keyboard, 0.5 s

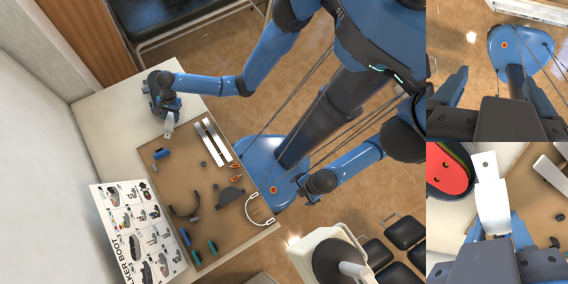R -200 1001 478, -6 97 -23, 96 -1 -28, 43. L 353 1017 148, 0 100 0, -50 0 87, 94. Base. Camera 1121, -1 94 34, 100 1 0

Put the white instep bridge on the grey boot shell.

R> a61 r8 w121 e34 j1 x10
